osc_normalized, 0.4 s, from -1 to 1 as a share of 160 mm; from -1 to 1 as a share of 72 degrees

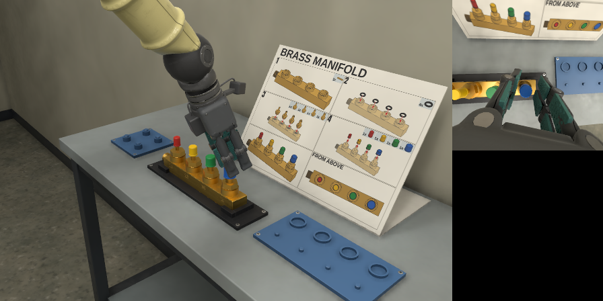R 678 -414 112, 35 -12 -93, -33 -94 0, 35. Camera 125 -1006 537, 60 66 -45, 74 -67 0

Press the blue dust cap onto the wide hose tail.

[0.002, 0.000, 0.039, 0.000, 0.000, 0.000, 0.37]
